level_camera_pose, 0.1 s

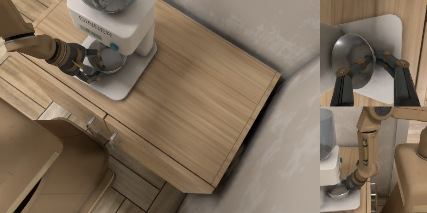R -109 676 311, 58 81 8, -41 38 -83, 4, tips 0 -10 119, 10 8 121, -10 10 122. Camera 718, 8 95 30, 100 -8 0
R473669328558581508459538417004t500500500i500500500m500500500

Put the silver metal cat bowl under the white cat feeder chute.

R473669328558581508459538417012t500495502i500506502m500505501
